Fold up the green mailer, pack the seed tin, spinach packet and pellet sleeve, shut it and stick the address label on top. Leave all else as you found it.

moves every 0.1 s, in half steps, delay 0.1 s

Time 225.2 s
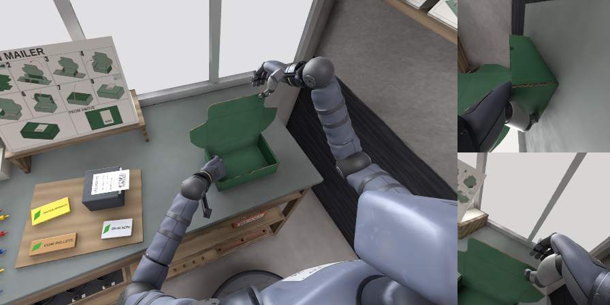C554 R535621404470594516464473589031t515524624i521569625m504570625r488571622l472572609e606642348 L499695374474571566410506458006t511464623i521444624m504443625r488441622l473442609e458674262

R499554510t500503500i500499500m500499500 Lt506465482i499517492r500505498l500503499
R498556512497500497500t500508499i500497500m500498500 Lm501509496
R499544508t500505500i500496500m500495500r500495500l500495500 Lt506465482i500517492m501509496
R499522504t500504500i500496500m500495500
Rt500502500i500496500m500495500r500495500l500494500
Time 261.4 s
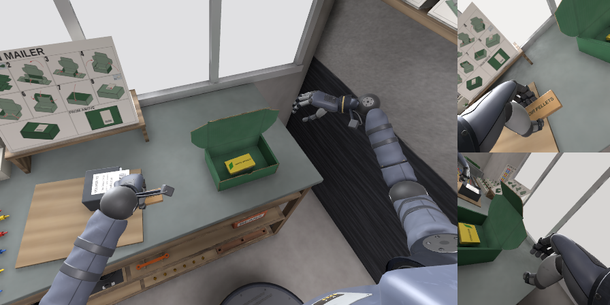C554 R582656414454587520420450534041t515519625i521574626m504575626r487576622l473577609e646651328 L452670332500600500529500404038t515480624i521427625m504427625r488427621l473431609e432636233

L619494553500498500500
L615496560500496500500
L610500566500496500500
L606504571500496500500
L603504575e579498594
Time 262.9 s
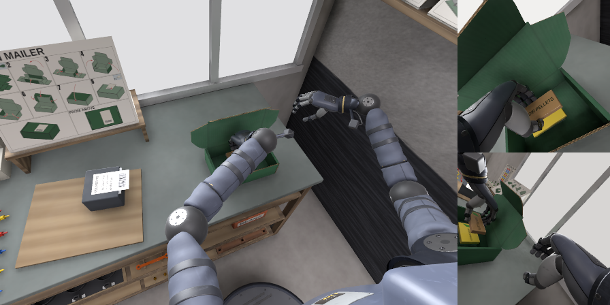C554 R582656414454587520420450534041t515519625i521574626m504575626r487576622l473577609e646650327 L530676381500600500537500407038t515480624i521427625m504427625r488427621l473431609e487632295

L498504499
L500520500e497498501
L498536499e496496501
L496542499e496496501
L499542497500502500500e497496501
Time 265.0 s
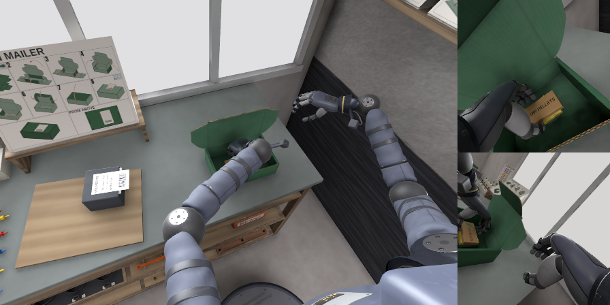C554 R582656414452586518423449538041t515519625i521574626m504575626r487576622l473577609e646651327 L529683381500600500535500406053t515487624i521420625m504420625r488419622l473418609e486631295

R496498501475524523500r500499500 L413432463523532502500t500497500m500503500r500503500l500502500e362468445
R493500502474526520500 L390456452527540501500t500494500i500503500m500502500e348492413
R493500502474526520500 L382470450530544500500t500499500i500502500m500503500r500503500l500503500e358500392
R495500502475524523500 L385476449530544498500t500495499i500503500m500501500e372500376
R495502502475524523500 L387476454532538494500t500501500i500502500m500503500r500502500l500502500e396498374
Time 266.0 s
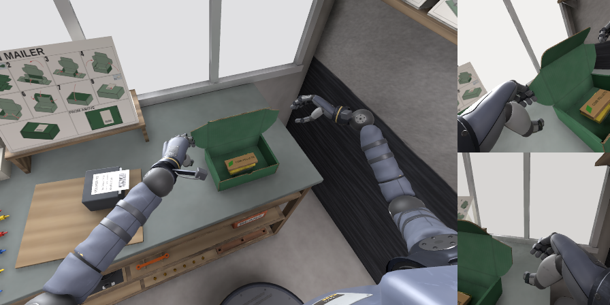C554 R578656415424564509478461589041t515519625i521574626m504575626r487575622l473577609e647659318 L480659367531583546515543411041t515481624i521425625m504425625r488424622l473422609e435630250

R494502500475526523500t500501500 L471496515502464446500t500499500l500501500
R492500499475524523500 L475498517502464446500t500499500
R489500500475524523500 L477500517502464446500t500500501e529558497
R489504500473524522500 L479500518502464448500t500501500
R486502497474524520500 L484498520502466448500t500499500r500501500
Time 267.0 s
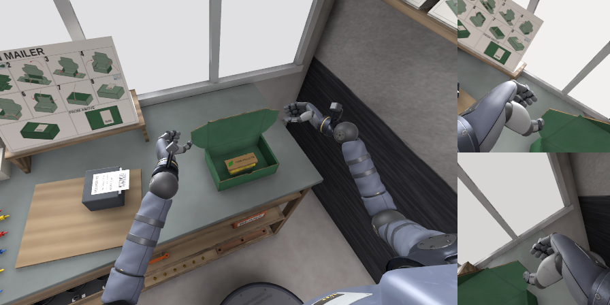C554 R569656414411541521523500597040t515520625i521575626m504574626r487575622l473577609e637670313 L475656378553540575582500443040t515480625i521426625m504425625r488425622l473423609e452658252

hold
hold
hold
L501500503
L503498503
hold
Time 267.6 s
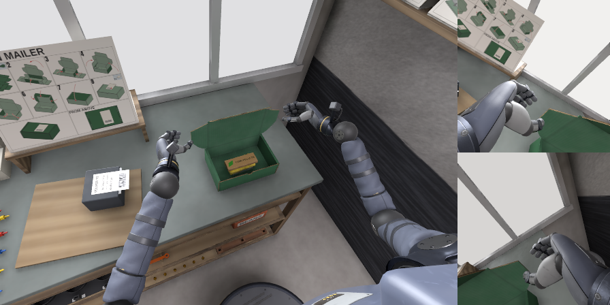C554 R569656414411541521523500597040t515520625i521575626m504574626r487575622l473577609e637670313 L475656378552541575582500443040t515480625i521426625m504425625r488425622l473423609e452658252

hold
hold
R482500491499500502500t500503499i500497499m500499499r500497500l500497500 L520500505t500497499r500503500l500503500
R463500485t501510498i500494499m500497499r500494500l500494500 L538500511500498500500t500490498i500504499m500502499r500505500l500506500
R455500482t500502500i500498500m500499500 L543500515t500496500i500504500m500505500l500504500
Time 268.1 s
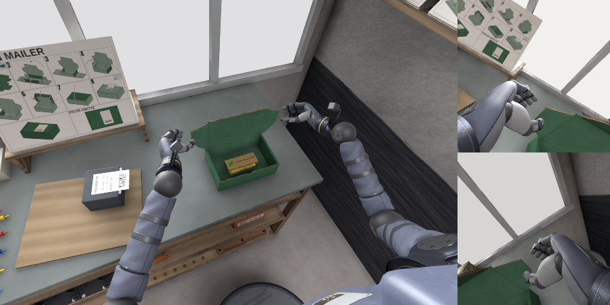C554 R566656413411540521523500597037t515521624i521573625m504574625r487573622l473576609e636670313 L479656379552541575582500443038t515478624i521426625m504425625r488427622l473425609e454658253

R461500484t501514497i500493499m500496499 L540500514i500504500l500503500e522506523
R476500489t499499501i500499500m500498500 L525500507i500503501m500504501
R491500497t500508498i500495499m500497499 Lt501491498i500504499m500501499
Rt501515495i500491498m500495499r500497500l500497500 Lt501482495i500508498m500504498
Rt502520493i500489497m500493498r500496500l500495500 L500500500t500498500i500504500m500505500l500504500
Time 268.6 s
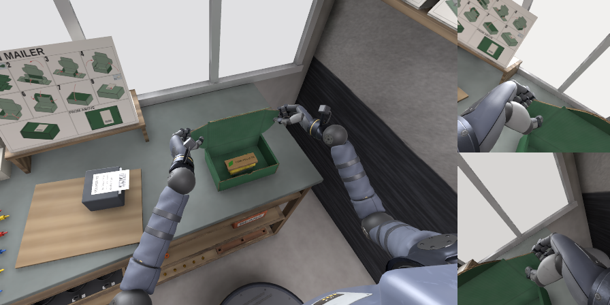C554 R559656410411540521523500597023t515531623i521567624m504570624r487569622l473571609e631673312 L485656382552541575582500443024t516471624i521432625m504431625r488430622l473429609e459660257

Rt503524490i499486496m501492498r501495499 Lt499502502i500501501m500503501l500505500
Rt502519491i499488496m501493498r501495499 Lt499505503i500501501m500503501
Rt502518491i499487495m500492498r501494498l500497500 Lt500500501i500503500m500505500l500505500
Ri500486495m500491498l500496500 Lt500496500i500504500l500505500
Rt503518491i500485495m500491498l500495500 Lt500495500i500504500m501500500l500505500
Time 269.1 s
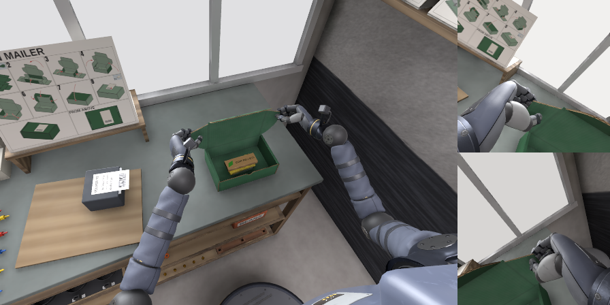C554 R559656410411540521523500597000t516547618i520558623m504563624r488564621l473565609e631673312 L485656382552541575582500443015t515468624i521438625m504437625r488430622l473436609e459660257

Rt503519490i500484494m500491497l500496500 Li500504500m500498500l500505500
Rt503520490i499484494m500490497r500497500l500497500 Lt500496500i500504500l500505500
Rt503521489i499483493l500497500 Lt500496500i500504500l500505500
Rm501489496 Lt500496500i500501500l500505500
Rt503522488i498482492m501488496r500497499l500498500 Lt500496500i500499500l500505500
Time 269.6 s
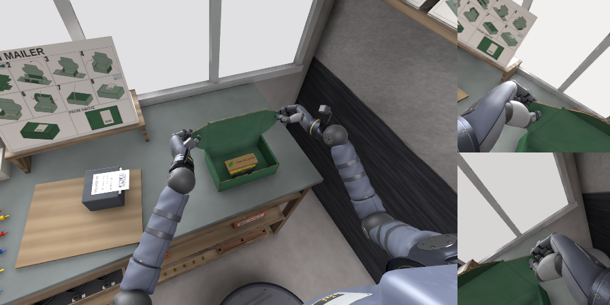C554 R559656410411540521523500597000t517547619i522557624m504562625r488563621l473559609e631673312 L485656382552541575582500443007t515461625i521442625m504435626r488430622l473444609e459660257

Lt500496500
Rt503523487i498481492m500488495r500497499l500498500 Lt501486494i499509497m500505498r500502500l500498500
R500502500 Lt503473487i499518494m501510497r500504499l500497500
R501504498498502499500t505524486i503480491 L501500498500498500500t505464478i499523490m501512495r500505499
R502506488500508500500 L505502491500492500500t505466479r500505499
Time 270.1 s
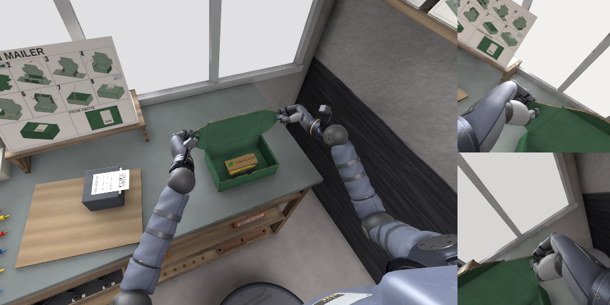C554 R559655410411540521523500597000t515547620i516557624m503561625r487562621l473557609e631673312 L486656381552540576583500443000t515456623i521444625m504439624r488433621l473444609e459660257

R502506477499514502500 L513502481501486498500i499521490m500509496l500501500
R499506472499520502500 L516504478503480499500t506468481i500522490
R495506471499524502500 L520504479503476499500r501505499
R492506469499526504500i502480491r500499500 L525504483503474497500
R485506469499526504500 L531502485503472497500e557528507
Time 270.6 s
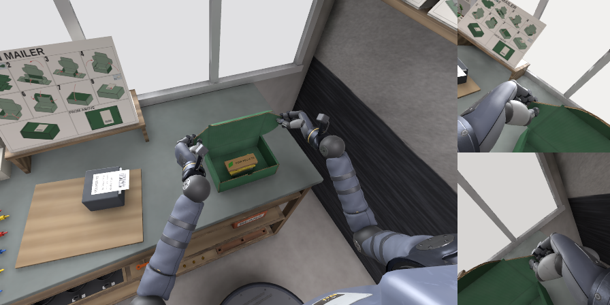C554 R560656404416538539542499591000t515547620i518558624m504561625r487562621l473557609e621681301 L489656376536539585592501461000t515454623i523444625m504439624r488434621l473445609e469669256

R481506470499526502500e441522458 L536502489503472499500
R478506473499526502500e451516464 L538502494503474499500
R474506476501526504500i503478490e456512469 L539502499503474497500
R471508479501524504500e458508475 L539504503503476499500t505469481i496523488
R470508483499522502500m501492496r501497499e460506482 L540502506503478499500m500506498r500502500
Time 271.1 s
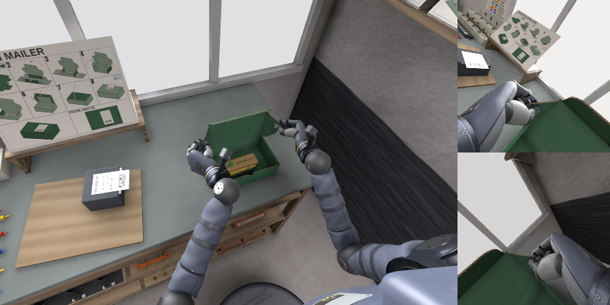C554 R556656397428536559563499577000t516546620i517558624m504559624r487561621l473557609e608685291 L495657374513536592599500486000t516454623i523443626m504442623r488438620l473445609e485674260

R469506487499522502500e460502488 L539502510503478499500e546494531
R467506491501520503500e461500490 L538504513503482499500e533486533
R467508491501516503500t503526484m500494498r500498500e469500491 L533504514502486501500i498525488m500503500r500502500e525486530
R480512484502508505500e500504489 L530510500504494499500e504492512
R496520475504500506500e533506484 L525516483508500501500e483500494
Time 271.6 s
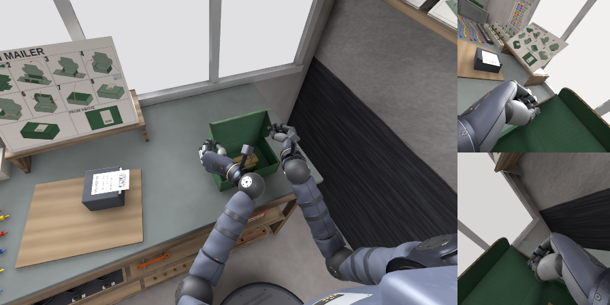C554 R551657394439533572576500565000t517544621i517558624m504558623r488558620l473557609e601686288 L502657375497533594600500504000t517455623i522442625m504443623r488441620l473445609e492672266

R504526472506498506500e552506480 L521522476508502501500r500502500e483510481
R506528472506496506500t502528483r500498500e555504481 L519526475509504499500e492516474
R507534473506496506500e559502478 L517532476509506499500e492518468
R509538474507496509500e559500476 L513536475511504500500t504468481r500502499
R512540479507496509500e555498477 L511540476511504500500
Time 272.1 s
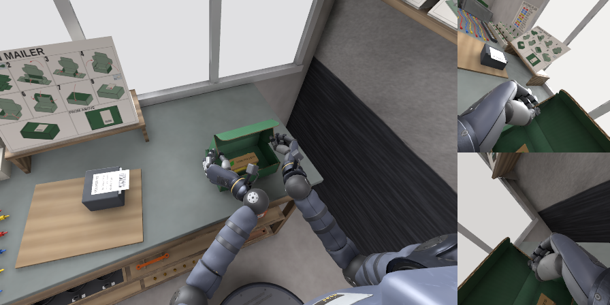C554 R554664386437523574576499565000t516544621i518558624m504558624r488555620l473557609e616687282 L505663367496522597600500504000t516455623i522443625m504442624r488443620l473445609e489676259

R512536485507498509500i502478490m501496498r500498500e539498473 L507538481511504500500e503520463
R505524491504498506500 L505526491e507514475
L503516497
Rt502529482i499481491r500498500
L500510500
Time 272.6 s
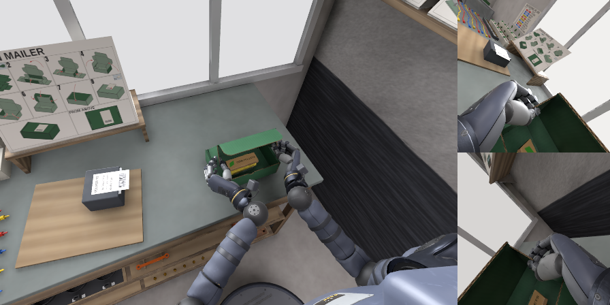C554 R556668384436517575576500565000t518544621i524557624m505558624r488553620l473557609e621686278 L505667365496516599600500504000t516455623i522443625m504441625r488443620l473445609e490678254

Rt500522488i497486494m500497499
Rt497508497i494495499m500499500r500501500 Lt504468481m501505497r500501500
Rt497500500i495501500m500501500r500502500l500501500
Rt498498500i499502500m500502500r500504500l500503500 L500510500
Rt499497500i500503500m500504500r500505500l500504500
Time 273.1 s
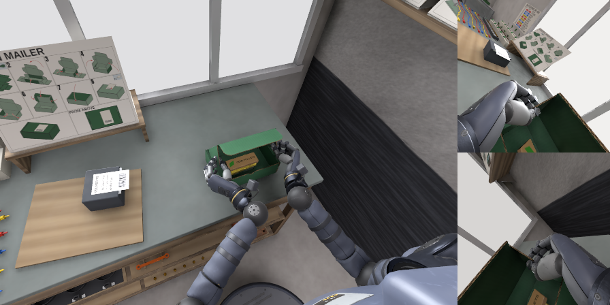C554 R556668384435517574576500566001t518542622i523559625m504559624r488554620l473557609e621686278 L505667365496516599600500504000t516456623i522443625m505442624r488443620l473445609e490678254

Rt499496499i500504500m500505500r500505500l500505500 L500510500
Rt498491501i499505500m500506501r500508501l500508500
Rt498490502i499505500
R501500498t498490502i498506500m500505501r500507501l500506500
R505500485t499493502i498505501m500504501
